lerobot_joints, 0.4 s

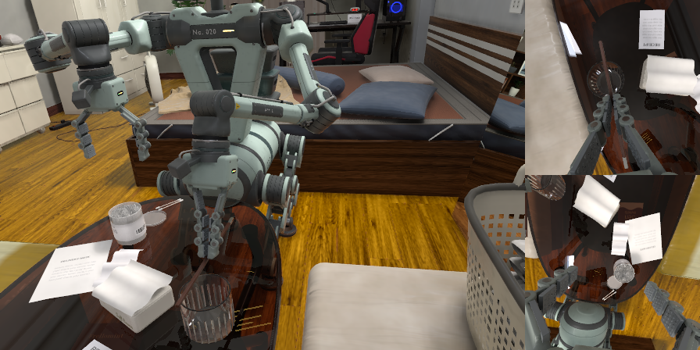R joints 87 24 -79 83 -94 100 -122, 600 -64 694, 0 0 -100, 0 -100 0, 116. L joints 56 22 -41 73 39 -91 25, 732 178 591, 33 -2 -94, -5 -100 1, 5. Torso joints 140. Camera 1213 411 975, -87 -23 -43, -23 97 -6
{"right_j1.pos": 86.7, "right_j2.pos": 23.8, "right_j3.pos": -78.6, "right_j4.pos": 82.6, "right_j5.pos": -94.4, "right_j6.pos": 99.5, "right_j7.pos": -121.9, "right_grip.pos": 100, "left_j1.pos": 56.2, "left_j2.pos": 21.7, "left_j3.pos": -40.8, "left_j4.pos": 72.6, "left_j5.pos": 39.3, "left_j6.pos": -91.1, "left_j7.pos": 25.5, "left_grip.pos": 4, "t1.pos": 140.1}

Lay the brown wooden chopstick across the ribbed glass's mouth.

{"right_j1.pos": 86.7, "right_j2.pos": 23.8, "right_j3.pos": -78.6, "right_j4.pos": 82.5, "right_j5.pos": -94.3, "right_j6.pos": 99.6, "right_j7.pos": -121.9, "right_grip.pos": 100, "left_j1.pos": 61.6, "left_j2.pos": 16.6, "left_j3.pos": -41.4, "left_j4.pos": 56.3, "left_j5.pos": 38.0, "left_j6.pos": -83.8, "left_j7.pos": 19.1, "left_grip.pos": 0, "t1.pos": 140.1}
